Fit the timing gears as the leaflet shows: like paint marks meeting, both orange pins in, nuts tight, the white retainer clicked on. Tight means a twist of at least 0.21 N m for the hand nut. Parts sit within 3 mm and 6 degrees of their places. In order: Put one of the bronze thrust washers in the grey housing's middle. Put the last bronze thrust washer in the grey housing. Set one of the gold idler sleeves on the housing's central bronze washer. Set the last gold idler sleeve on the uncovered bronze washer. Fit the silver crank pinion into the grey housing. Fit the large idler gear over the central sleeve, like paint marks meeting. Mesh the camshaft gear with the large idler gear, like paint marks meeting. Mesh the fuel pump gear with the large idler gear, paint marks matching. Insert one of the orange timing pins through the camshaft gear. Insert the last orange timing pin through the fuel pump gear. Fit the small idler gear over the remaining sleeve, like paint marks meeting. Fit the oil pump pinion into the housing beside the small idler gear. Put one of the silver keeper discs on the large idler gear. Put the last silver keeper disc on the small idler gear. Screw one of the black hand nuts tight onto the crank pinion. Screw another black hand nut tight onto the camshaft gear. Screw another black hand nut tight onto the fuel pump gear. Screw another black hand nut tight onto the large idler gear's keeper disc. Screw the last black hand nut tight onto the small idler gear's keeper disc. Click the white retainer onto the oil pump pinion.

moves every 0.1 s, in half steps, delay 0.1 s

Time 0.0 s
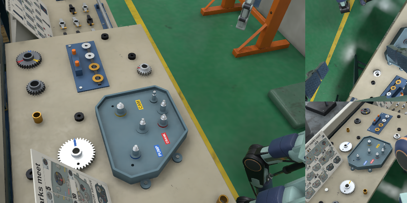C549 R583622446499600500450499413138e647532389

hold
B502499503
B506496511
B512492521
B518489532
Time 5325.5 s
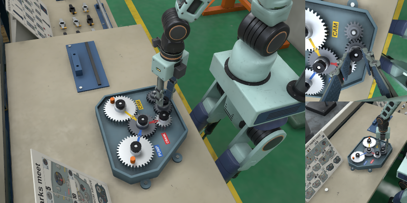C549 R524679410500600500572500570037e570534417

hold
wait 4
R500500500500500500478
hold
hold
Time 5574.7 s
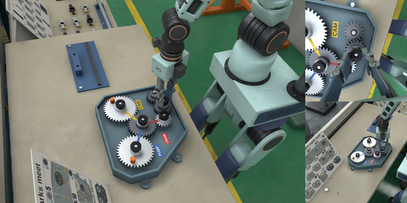C549 R524679410500600500572500570031e570534417

hold
hold
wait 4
R500500500500500500478
hold
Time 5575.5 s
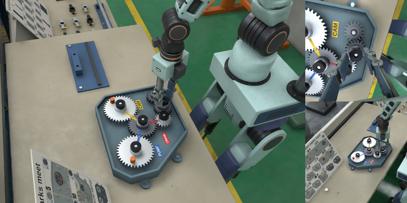C549 R524679410500600500572500570040e570534417

hold
hold
hold
hold
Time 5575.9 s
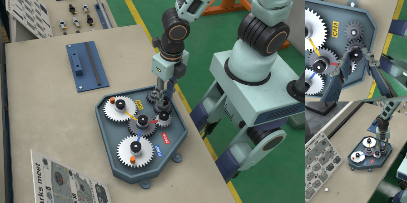C549 R524679410500600500572500570032e570534417

hold
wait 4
R500500500500500500514
R500500500500500500509
hold
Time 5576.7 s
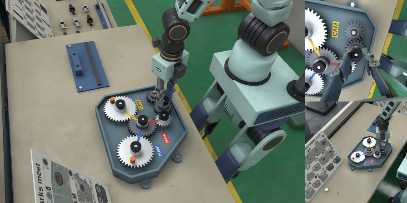C549 R524679410500600500572500570034e570534417

hold
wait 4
R500500500500500500478
hold
hold
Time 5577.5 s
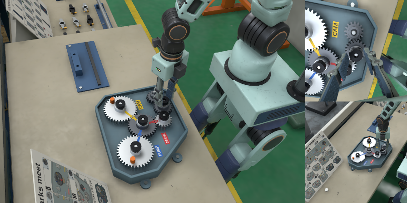C549 R524679410500600500572500570040e570534417

hold
hold
hold
hold
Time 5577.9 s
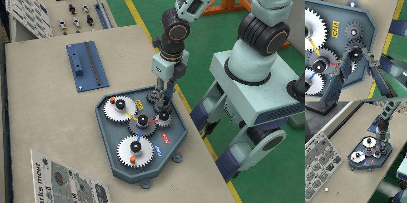C549 R524679410500600500572500570031e570534417

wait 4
R500500500500500500514
R500500500500500500509
hold
hold
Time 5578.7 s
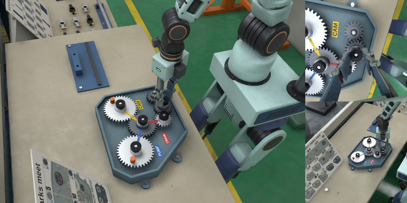C549 R524679410500600500572500570038e570534417

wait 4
R500500500500500500478
hold
hold
hold
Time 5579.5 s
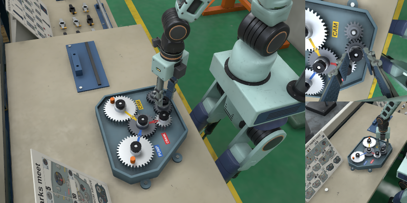C549 R524679410500600500572500570034e570534417

hold
hold
hold
hold
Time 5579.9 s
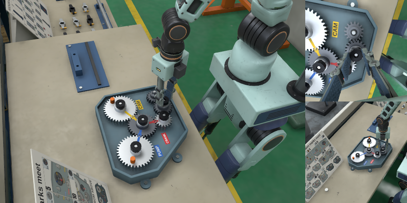C549 R524679410500600500572500570031e570534417

hold
hold
hold
R500500500500500500514
R500500500500500500509
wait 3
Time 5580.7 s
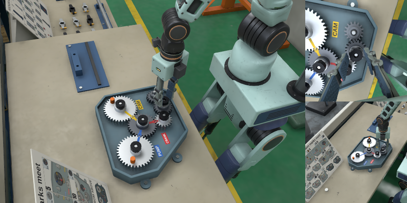C549 R524679410500600500572500570040e570534417

hold
hold
hold
R500500500500500500478
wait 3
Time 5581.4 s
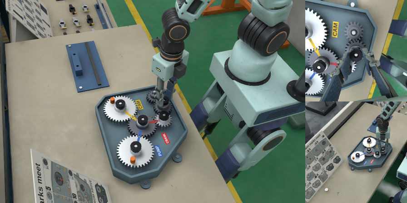C549 R524679410500600500572500570032e570534417

hold
hold
hold
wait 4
R500500500500500500515
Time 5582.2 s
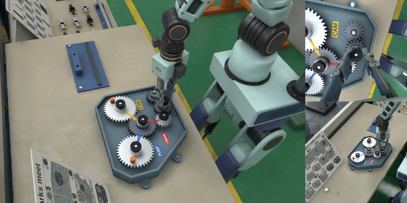C549 R524679410500600500572500570031e570534417

R500500500500500500509
hold
hold
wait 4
R500500500500500500478
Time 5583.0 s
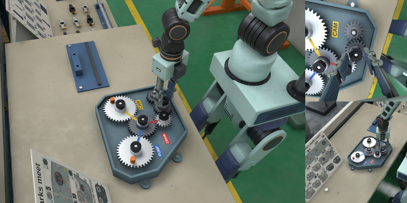C549 R524679410500600500572500570041e570534417

hold
hold
hold
hold
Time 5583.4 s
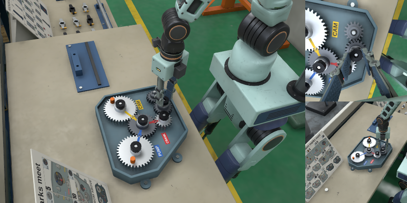C549 R524679410500600500572500570032e570534417

hold
hold
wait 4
R500500500500500500515
R500500500500500500509
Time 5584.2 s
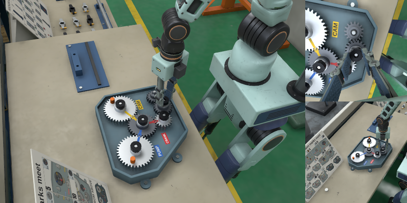C549 R524679410500600500572500570032e570534417

hold
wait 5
R500500500500500500478
hold
hold
